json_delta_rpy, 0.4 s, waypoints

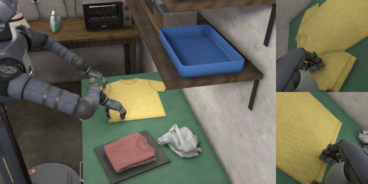R 515 -29 824, 0 0 -100, 100 0 0, 51, tips 15 14 124, 21 80 125, 4 80 125, -12 81 122, -27 83 109. L 450 287 823, 0 0 -100, -100 0 0, 51, tips 15 -14 124, 21 -80 125, 4 -80 125, -12 -81 122, -27 -83 109. Base. Camera 389 -1311 1856, 16 81 -56, 98 -21 -2

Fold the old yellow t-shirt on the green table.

{"right": {"position": {"x": 1.1, "y": 0.0, "z": -7.3}, "thumb": {"thumb_x": -0.1, "thumb_y": -0.3, "thumb_z": 0.0}, "index": {"index_x": 0.0, "index_y": 0.0, "index_z": -0.8}, "ring": {"ring_x": 0.0, "ring_y": -0.2, "ring_z": 0.0}}, "left": {"position": {"x": 0.4, "y": -0.1, "z": -6.9}, "rotation": {"roll": 0.0, "pitch": -0.1, "yaw": 0.0}, "thumb": {"thumb_x": 0.1, "thumb_y": 0.3, "thumb_z": 0.0}, "index": {"index_x": 0.0, "index_y": 0.0, "index_z": -0.8}, "middle": {"middle_x": 0.0, "middle_y": 0.1, "middle_z": 0.0}, "ring": {"ring_x": 0.0, "ring_y": 0.2, "ring_z": 0.0}, "little": {"little_x": 0.2, "little_y": -0.2, "little_z": -0.1}}}
